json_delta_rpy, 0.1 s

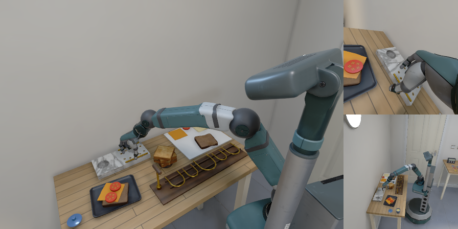R 457 531 104, -7 9 -99, 73 68 1, 39, tips 15 10 125, 15 84 125, 6 43 74. Camera -306 504 731, 84 -20 -50, -26 -96 -4

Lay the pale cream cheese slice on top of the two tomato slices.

{"arm": {"position": {"x": 16.9, "y": -16.6, "z": 0.3}, "rotation": {"roll": -0.3, "pitch": -0.4, "yaw": -1.6}, "grip": 0.41}}
